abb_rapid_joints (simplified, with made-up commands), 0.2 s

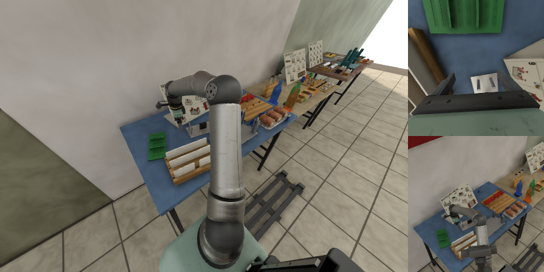R joints 41 38 40 85 -26 66 -69, 593 -150 932, 0 0 -100, 95 -31 0, 100. Torso joints 441. Base. Head -36 45. Camera -2 101 1455, 57 -42 -70, -59 -81 0
MoveAbsJ [41.4,38.1,39.9,85.4,-25.9,65.6,-69.0], v10, fine, tool0;
g_MoveTo 99.6;
Set_torso [440.8];
Set_base [0.0,0.0,0.0];
Set_head [-36.3,44.6];

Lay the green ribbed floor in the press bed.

MoveAbsJ [35.5,38.1,39.3,85.1,-25.3,66.0,-62.2], v300, fine, tool0;
